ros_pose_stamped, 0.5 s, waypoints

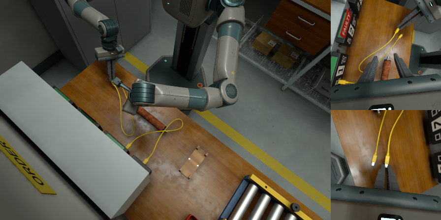R 604 -47 45, 35 20 -92, 89 -38 26, 7. L 672 158 160, -9 -45 -89, -92 -31 25, 52. Base. Camera 907 500 965, -34 -22 -91, -64 77 6
right_pose: {position: {x: 0.6045, y: -0.0467, z: 0.0447}, orientation: {x: 0.804, y: 0.558, z: 0.204, w: 0.020}}
right_gripper: {position: 0.0069}
left_pose: {position: {x: 0.6719, y: 0.1583, z: 0.1604}, orientation: {x: 0.804, y: -0.547, z: 0.092, w: 0.216}}
left_gripper: {position: 0.0519}
base: {forward: 0.0000, left: 0.0000, turn_left: 0.000}

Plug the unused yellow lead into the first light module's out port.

right_pose: {position: {x: 0.6363, y: 0.0024, z: 0.0872}, orientation: {x: 0.616, y: 0.689, z: 0.378, w: 0.062}}
right_gripper: {position: 0.0000}
left_pose: {position: {x: 0.6687, y: 0.1173, z: 0.1514}, orientation: {x: 0.848, y: -0.426, z: 0.068, w: 0.307}}
base: {forward: -0.0001, left: 0.0002, turn_left: 0.000}
